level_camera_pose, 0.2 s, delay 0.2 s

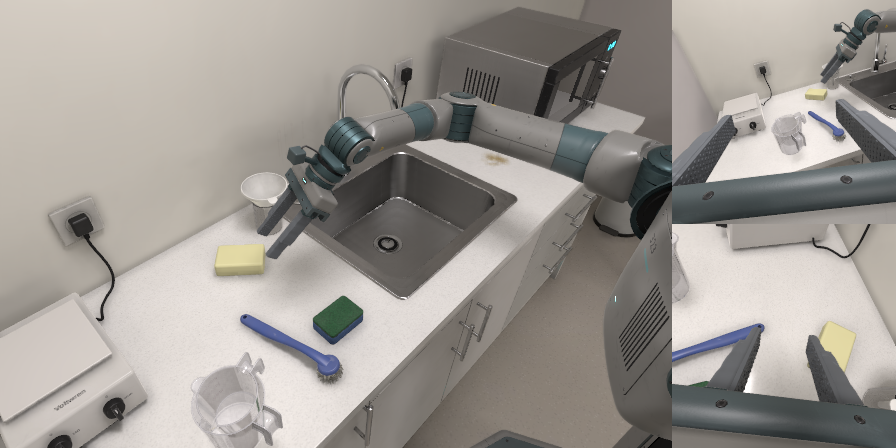R -135 621 662, -61 76 -21, -38 -5 92, 58. L 41 423 101, -55 22 80, 83 6 56, 128. Camera 1703, 0 66 75, 100 0 0
R466655416439576479462495592058 L510606275445522580583506556128

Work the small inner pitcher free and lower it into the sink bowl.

R467656390453578459432497574058
